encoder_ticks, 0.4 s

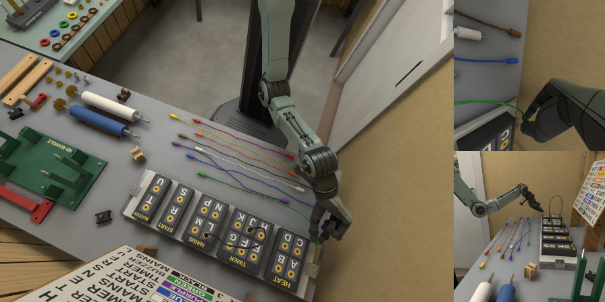R joints -43 24 91 9 -69 -98, 597 483 90, 82 12 -56, -37 85 -37, 0, tips 20 43 149, 21 72 150, 8 53 80, -14 50 71. Torso joints 606. Base. Camera 789 249 852, -36 -19 -91, -50 86 2
1555,2326,3085,2151,1267,938,0,20,43,149,21,72,150,8,53,80,-14,50,71,606,0,0,2048

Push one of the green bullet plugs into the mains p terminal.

1493,2360,3015,1928,1295,1120,0,20,48,147,22,66,149,8,53,79,-14,51,69,606,0,0,2048
